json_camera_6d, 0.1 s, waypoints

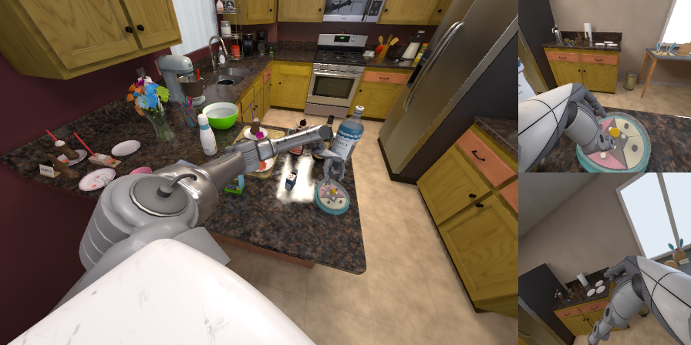R 552 72 -27, 47 -27 84, 88 23 -41, 104, tips 9 -10 133, 25 112 135, 7 113 135, -11 113 131. L 343 31 792, 7 98 20, -99 10 -13, 24, tips 14 -23 134, 16 -79 135, 7 -47 79, -11 -43 70. Base. Head 43 45. Camera 700, 0 -70 -71
{"right": {"position": [0.552, 0.072, -0.027], "rotation": [0.087, -0.935, -0.345, 0.881, 0.234, -0.412], "gripper": 0.104, "thumb": [0.009, -0.010, 0.133], "index": [0.025, 0.112, 0.135], "middle": [0.007, 0.113, 0.135], "ring": [-0.011, 0.113, 0.131]}, "left": {"position": [0.343, 0.031, 0.792], "rotation": [0.149, 0.189, -0.971, -0.986, 0.099, -0.132], "gripper": 0.024, "thumb": [0.014, -0.023, 0.134], "index": [0.016, -0.079, 0.135], "middle": [0.007, -0.047, 0.079], "ring": [-0.011, -0.043, 0.070]}, "base": [0.000, 0.000, 0.000], "head": [0.758, 0.792]}

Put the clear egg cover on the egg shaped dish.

{"right": {"position": [0.552, 0.072, -0.027], "rotation": [0.086, -0.935, -0.345, 0.881, 0.233, -0.413], "gripper": 0.104, "thumb": [0.009, -0.010, 0.133], "index": [0.025, 0.112, 0.135], "middle": [0.007, 0.113, 0.135], "ring": [-0.011, 0.113, 0.131]}, "left": {"position": [0.333, -0.043, 0.781], "rotation": [0.149, 0.187, -0.971, -0.986, 0.097, -0.132], "gripper": 0.024, "thumb": [0.014, -0.023, 0.134], "index": [0.016, -0.079, 0.135], "middle": [0.007, -0.047, 0.080], "ring": [-0.011, -0.043, 0.071]}, "base": [0.000, 0.000, 0.000], "head": [0.746, 0.791]}
